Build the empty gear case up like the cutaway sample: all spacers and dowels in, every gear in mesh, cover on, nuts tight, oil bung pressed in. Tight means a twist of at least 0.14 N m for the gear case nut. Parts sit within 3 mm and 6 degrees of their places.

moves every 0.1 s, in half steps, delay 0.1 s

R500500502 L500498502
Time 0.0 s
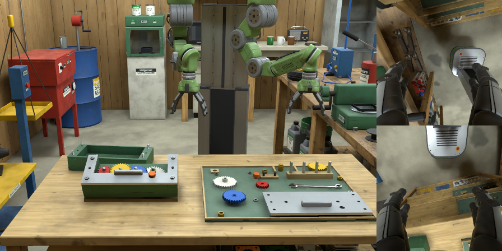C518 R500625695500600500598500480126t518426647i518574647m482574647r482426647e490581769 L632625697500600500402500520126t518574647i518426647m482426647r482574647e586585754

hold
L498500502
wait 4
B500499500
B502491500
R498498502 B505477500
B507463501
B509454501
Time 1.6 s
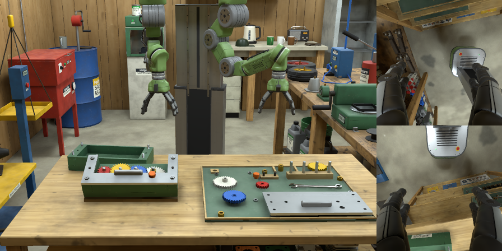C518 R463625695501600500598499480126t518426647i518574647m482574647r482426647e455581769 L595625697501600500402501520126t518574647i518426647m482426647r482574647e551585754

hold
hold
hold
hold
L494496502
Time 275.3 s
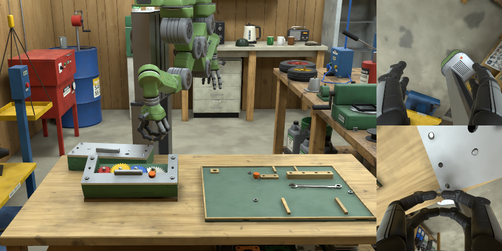C518 R466633626504599511406500535007t518488631i518511631m482505630r482494630e490587690 L532627845500600500541500409126t518574647i518426647m482426647r482574647e515591775

R483502512500480502500
hold
R500500500502500500500
hold
hold
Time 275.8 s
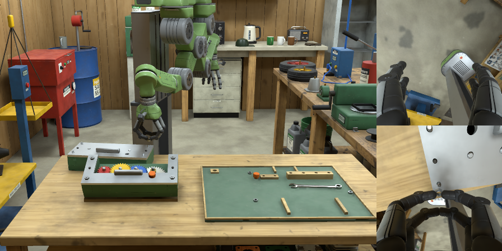C518 R463634628503599512403500523007t518488631i518511631m482505630r482494630e490587690 L532627845500600500542500409126t518574647i518426647m482426647r482574647e515591775

R497504494t500507495i500491495m500491495r500509495
R495508489t500509494i500488494m500489493r500511493
R495510491i500488493r500512493
R498510496500502500500t500510494i500487493m500488493r500513493
R500508500
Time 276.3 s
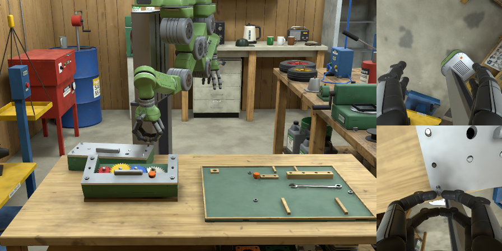C518 R462636627503599512403500524007t518489631i518512631m482505630r482494630e490588688 L532627845500600500542500409126t518574647i518426647m482426647r482574647e515591775

R500506500
R500508502
R500508502
R500508500
R500510500500508500500
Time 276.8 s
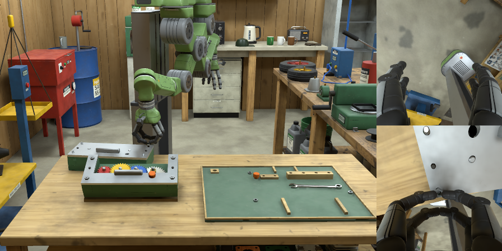C518 R462637627503599512403500524007t518489631i518512631m482506631r482494631e490590689 L532627845500600500542500409126t518574647i518426647m482426647r482574647e515591775

R504508498500546500500
R509508495500588500500
R511508491500606500500e500518498
R511506489502610500500e500510500
R508506485502612498500e500512500
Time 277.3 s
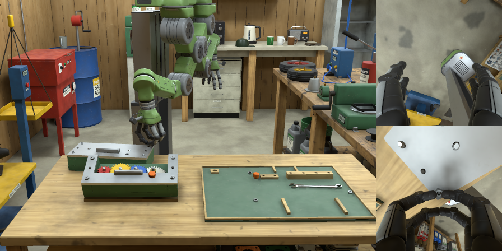C518 R465638625508599507437500578007t518489631i518512631m482506631r482494631e490593689 L532628845500600500542500409126t518574647i518426647m482426647r482574647e515591775

R504506483502612498500
R500506484500612498500e502522502 Le500498500
R498506484500612500500
R494506485500610500500
R492506485500610498500e500524502
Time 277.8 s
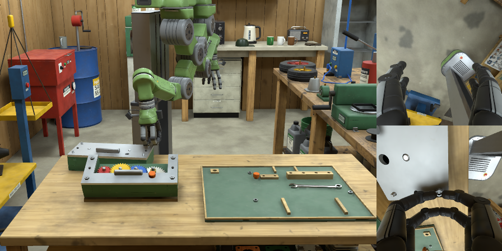C518 R466638620510599495536501593007t518489631i518512631m482506631r482494631e490600689 L532627845500600500541500409126t518574647i518426647m482426647r482574647e515591775

R488506487500612498500
R487506489500610498500
R485506492500610498500
R485506496500612498500e500516500
R484506498500612498500
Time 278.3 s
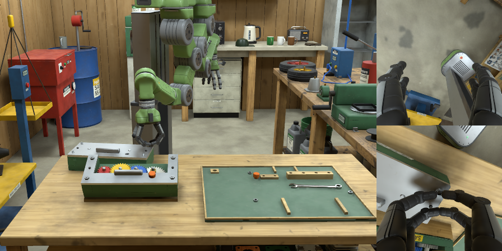C518 R462638617502599488599500516007t518489631i518512631m482506631r482494631e490606689 L532627845500600500541500409126t518574647i518426647m482426647r482574647e515591775

R484506502500610500500
R486506504500610500500e498506500
R487506506500610500500e500498500
R489506509500610500500e500492500
R491506511500612500500
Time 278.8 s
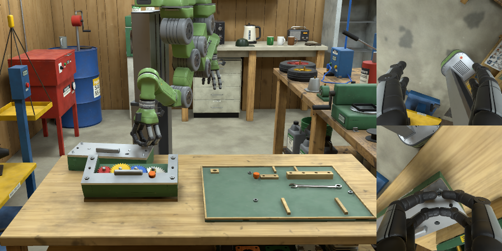C518 R458638619492599491571500430007t518489631i518512631m482506631r482494631e490607689 L532627845500600500541500409126t518574647i518426647m482426647r482574647e515591775

R493506513500612500500
R496506515500612500500
R500506514500612500500
R504506514500610500500
R505506511500610500500
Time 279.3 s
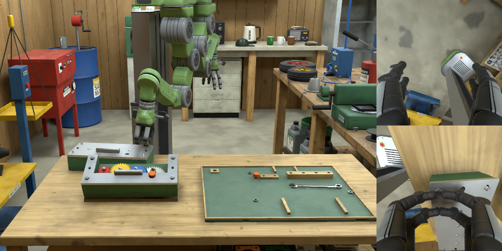C518 R457638624489599503465499406007t518489631i518512631m482506631r482494631e489604688 L532628845500600500542500409126t518574647i518426647m482426647r482574647e515590775

R509506511502612500500
R511506509502612500500
R511506507502604502500
R506506503502566502500
R502506500
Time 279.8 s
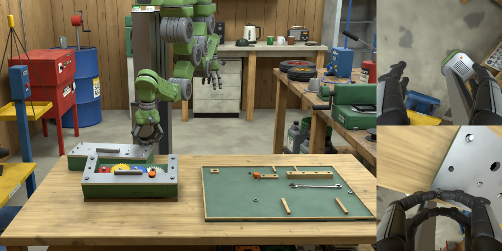C518 R460638627496599511404500471007t518489631i518512631m482506631r482494631e489598688 L532628845500600500542500409126t518574647i518426647m482426647r482574647e515590775

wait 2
Rt500505497i500493496m500493496r500507496
Rt500501500i500499500m500499500r500501500
Rt500499500i500501500m500501500r500499500
Rt500498500i500502500m500502500r500498500
Rt500497500i500503500m500502499r500498499
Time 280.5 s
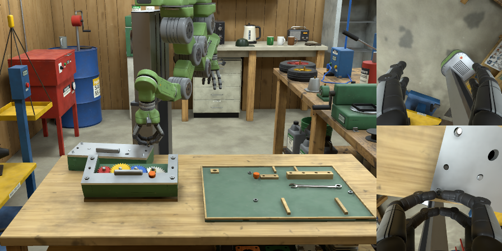C518 R460638627497599512402500480008t518488630i518512631m482507631r482493631e489597688 L532627845500600500542500409126t518574647i518426647m482426647r482574647e515590775

Rt500497500i500504500m500503499r500497499
Rt500492501i500507500m500511500r500489500
Rt500493500i500505500
Rt500497500i500502500
Rt500501500m500503500
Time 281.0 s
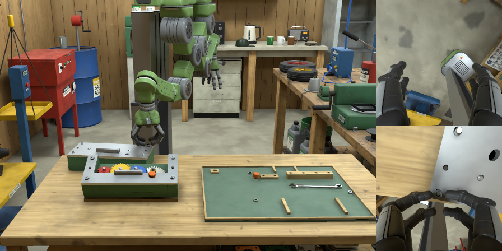C518 R460639627497599512402500480024t518479631i518519631m482517631r482483631e489597688 L532627845500600500541500409126t518574647i518426647m482426647r482574647e515590775

Rt500502500
hold
R496500498500474500500
R490500497500428500500
R487502493500398500500
